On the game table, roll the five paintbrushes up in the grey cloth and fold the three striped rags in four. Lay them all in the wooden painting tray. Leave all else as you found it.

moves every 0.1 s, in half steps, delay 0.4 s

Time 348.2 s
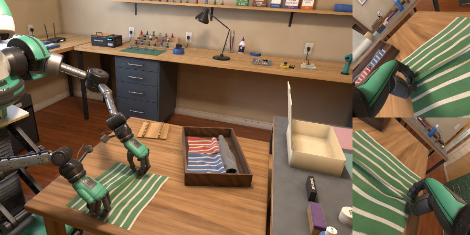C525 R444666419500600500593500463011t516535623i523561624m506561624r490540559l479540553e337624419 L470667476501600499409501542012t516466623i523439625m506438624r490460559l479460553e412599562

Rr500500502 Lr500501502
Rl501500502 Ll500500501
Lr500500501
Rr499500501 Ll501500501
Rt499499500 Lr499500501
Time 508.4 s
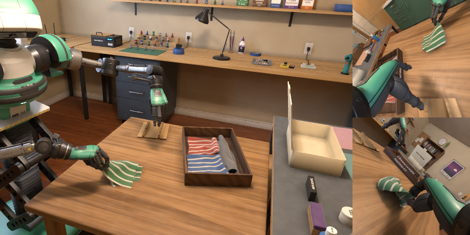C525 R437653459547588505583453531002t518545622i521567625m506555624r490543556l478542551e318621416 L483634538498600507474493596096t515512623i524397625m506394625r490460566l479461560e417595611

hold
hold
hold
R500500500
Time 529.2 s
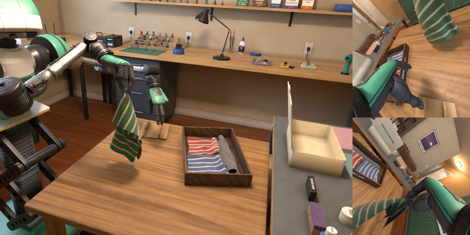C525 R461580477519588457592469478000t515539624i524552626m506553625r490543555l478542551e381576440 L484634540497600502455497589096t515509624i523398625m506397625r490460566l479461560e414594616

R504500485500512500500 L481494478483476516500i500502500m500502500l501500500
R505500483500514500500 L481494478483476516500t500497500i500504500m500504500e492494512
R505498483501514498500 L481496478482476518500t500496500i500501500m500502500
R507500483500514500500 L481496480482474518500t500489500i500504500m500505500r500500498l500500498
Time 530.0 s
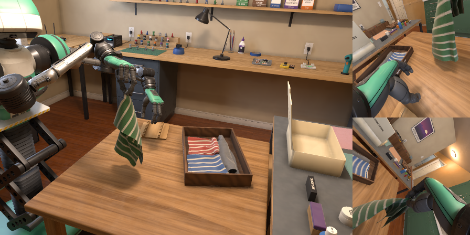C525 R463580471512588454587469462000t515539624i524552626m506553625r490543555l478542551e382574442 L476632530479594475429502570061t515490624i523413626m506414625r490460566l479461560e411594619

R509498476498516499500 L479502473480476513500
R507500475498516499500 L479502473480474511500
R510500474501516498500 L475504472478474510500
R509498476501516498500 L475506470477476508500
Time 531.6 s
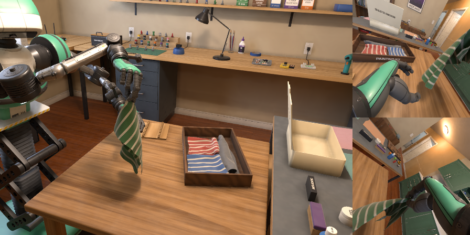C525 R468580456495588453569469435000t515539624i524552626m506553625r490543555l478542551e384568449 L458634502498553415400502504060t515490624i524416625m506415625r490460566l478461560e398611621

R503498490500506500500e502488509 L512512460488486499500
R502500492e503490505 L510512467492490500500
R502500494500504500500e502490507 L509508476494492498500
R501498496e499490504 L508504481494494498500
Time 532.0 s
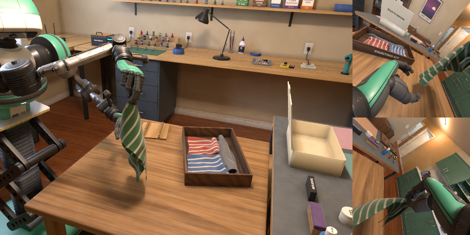C525 R469579451491588454562469428000t515539624i524552626m506553625r490543555l478542551e384564452 L458637492512539409401500487060t515490624i524416625m506415625r490460566l478461560e387631607

L503504490
hold
R500498500
hold
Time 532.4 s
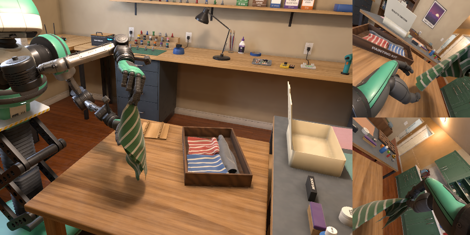C525 R470579450490588454560469427000t515539624i524552626m506553625r490543555l478542551e384561453 L461639486518534408402500481060t515490624i524416625m506415625r490460566l478461560e381638595

hold
hold
hold
hold
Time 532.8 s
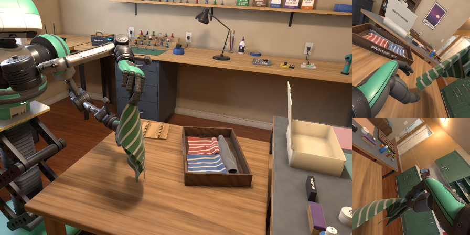C525 R470579450489588454560469426000t515539624i524552626m506553625r490543555l478542551e384561454 L461640485520533408402500479060t515490624i524416625m506415625r490460566l478461560e380640593

hold
hold
hold
hold
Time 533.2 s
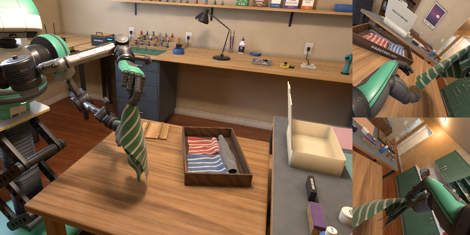C525 R470579449489588454560469426000t515539624i524552626m506553625r490543555l478542551e384561454 L461640485520533408402500479060t515490624i524416625m506415625r490460566l478461560e380640593

hold
hold
hold
hold
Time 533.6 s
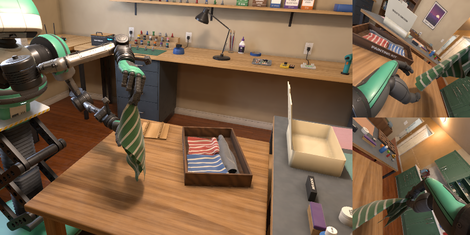C525 R470579449489588454560469426000t515539624i524552626m506553625r490543555l478542551e384561454 L461640485520533408402500479060t515490624i524416625m506415625r490460566l478461560e380640593

hold
hold
hold
hold
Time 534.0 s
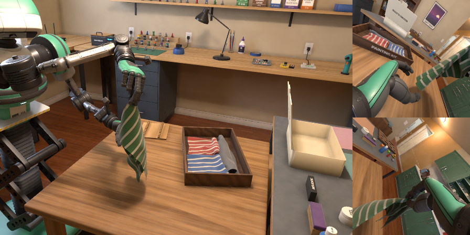C525 R470579449489588454560469426000t515539624i524552626m506553625r490543555l478542551e384561454 L461640485520533408402500479060t515490624i524416625m506415625r490460566l478461560e380640593

hold
hold
hold
hold
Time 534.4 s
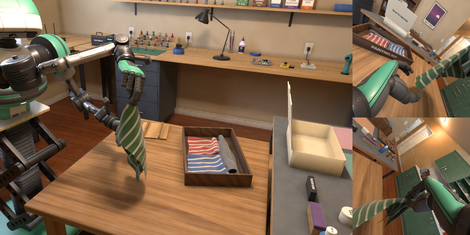C525 R470579449489588454560469426000t515539624i524552626m506553625r490543555l478542551e384561454 L461640485520533408402500479060t515490624i524416625m506415625r490460566l478461560e380640593

hold
hold
hold
hold
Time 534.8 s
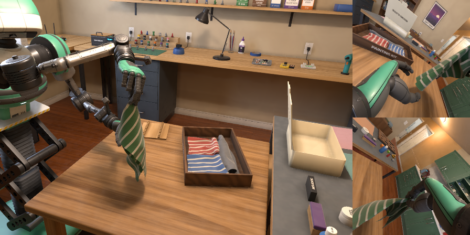C525 R470579449489588454560469426000t515539624i524552626m506553625r490543555l478542551e384561454 L461640485520533408402500479060t515490624i524416625m506415625r490460566l478461560e380640593

hold
hold
hold
hold
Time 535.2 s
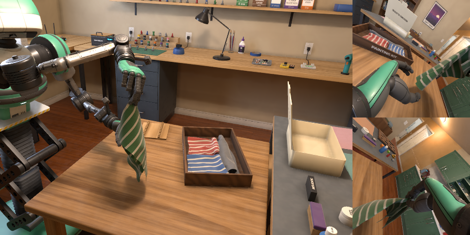C525 R470579449489588454560469426000t515539624i524552626m506553625r490543555l478542551e384561454 L461640485520533408402500479060t515490624i524416625m506415625r490460566l478461560e380640593

hold
hold
hold
hold
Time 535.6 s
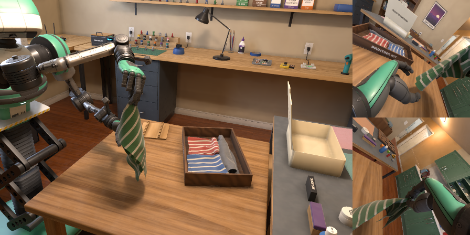C525 R470579449489588454560469426000t515539624i524552626m506553625r490543555l478542551e384561454 L461640485520533408402500479060t515490624i524416625m506415625r490460566l478461560e380640593

hold
hold
hold
hold
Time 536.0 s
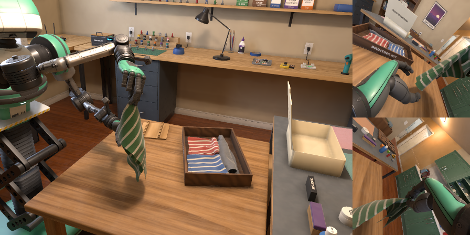C525 R470579449489588454560469426000t515539624i524552626m506553625r490543555l478542551e384561454 L461640485520533408402500479060t515490624i524416625m506415625r490460566l478461560e380640593

hold
L504500495499506502500t500497500i500503500m500503500
L509502490499514504500t500495500i500505500m500505500
L514502489498518506500t500495500i500505500
R500500500 L513504491500518506500t500496500i500505500m500505500
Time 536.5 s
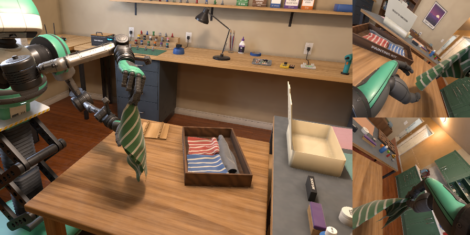C525 R470579449489588454560469426000t515539624i524552626m506553625r490543555l478542551e384561454 L461640485520533408402500479060t515490624i524416625m506415625r490460566l478461560e380640593

L513502491500518506500t500497500i500502500m500501500
L514502489498518506500t500492499i500504499m500504499r500500498l500500498
L512502489498518506500t499500500i500501500m500501500r499500500l501500500
L512502489500518506500t500495500i500504500m500504500r500500499l501500500
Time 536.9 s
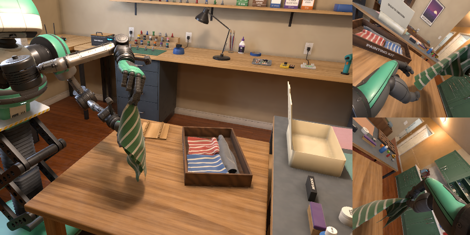C525 R470579449489588454560469426000t515539624i524552626m506553625r490543555l478542551e384561454 L462640483511532406401497487052t515487624i524420626m506419625r490460566l478461560e387636596

L510502486500518506500t500503501i500499501m500500501r500500501l500500501
L512504487498516506500t500502500i500499500
L509506482499516504500
L506506479501514504500
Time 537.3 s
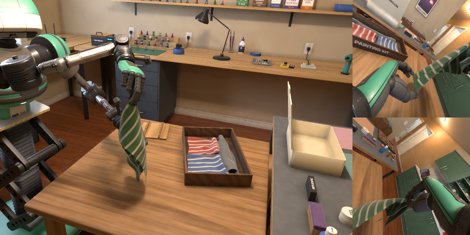C525 R470579449489588454560469426000t515539624i524552626m506553625r490543555l478542551e384561453 L465641481498532405400493500043t515481624i524424625m506423624r490460565l479461558e398629599

L502506478
L498506477
L495506480
L496504484
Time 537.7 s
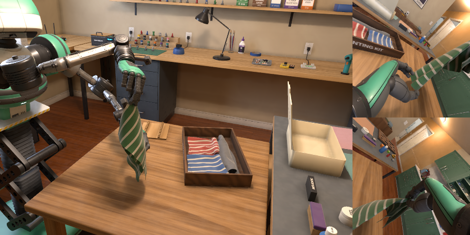C525 R470579449489588454560469426000t515539624i524552626m506553625r490543555l478542551e384561453 L466642478485530406401489512045t515483624i524423625m506423625r490460566l478461559e408620599

L496502491
hold
hold
hold
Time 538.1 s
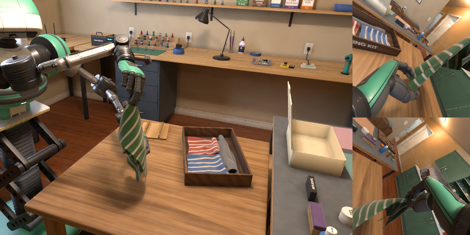C525 R470580449489588454560469426000t515539624i524552626m506553625r490543555l478542551e384561454 L467643473482531407402488515046t515484624i524423625m506423625r490460566l478461559e411619596

hold
hold
hold
hold
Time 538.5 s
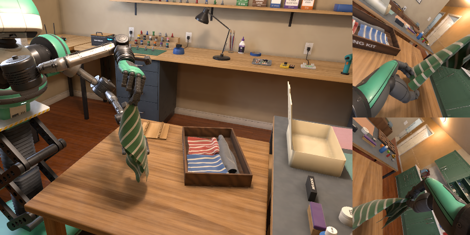C525 R470579449489588454560469426000t515539624i524552626m506553625r490543555l478542551e384561454 L466643472482531407402488515046t515484624i524423625m506423625r490460566l478461559e411620595

hold
hold
hold
hold
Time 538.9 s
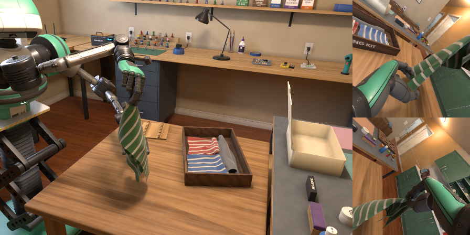C525 R470579449489588454560469426000t515539624i524552626m506553625r490543555l478542551e384561454 L466643472482531407402488515046t515484624i524423625m506423625r490460566l478461559e411620595

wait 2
L501498502t500498500i500502500m500502500
L501496504t500495500i500505500m500505500
L500494506t500495500m500505500
L499494504t500495500i500505500m500505500
L498494501t500496500i500505500m500505500
L496496499t500496500i500505500m500505500
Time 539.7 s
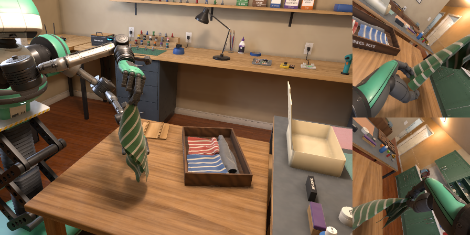C525 R470579449489588454560469426000t515539624i524552626m506553625r490543555l478542551e384561454 L466643472482531407402488515045t515484624i524423625m506423625r490460566l478461559e411620595

L497500495t500496500i500505500m500505500
L498502491t500496500i500505500m500505500
L500502492t500496500i500505500m500505500
L500502494t500496500i500505500m500505500
